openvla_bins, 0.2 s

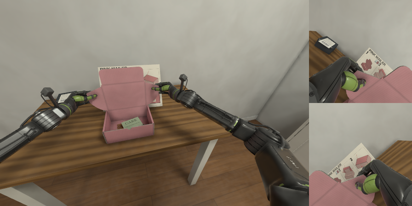R 0 -90 656, -95 -3 32, 28 -55 78, 8, tips 15 35 125, 21 56 126, 4 60 125, -12 57 122, -28 62 109. L -320 -43 596, 71 -26 66, 70 41 -59, 10, tips 15 -34 125, 21 -59 126, 4 -59 125, -13 -58 122, -28 -61 110. Base. Camera 1332, 0 -82 -58

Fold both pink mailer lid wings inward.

128 128 128 128 128 128 7 128 125 127 128 125 127 128 125 128 128 125 128 128 131 128 128 128 128 128 128 128 21 128 132 128 128 131 128 128 131 128 128 131 128 129 125 128 128 128 128
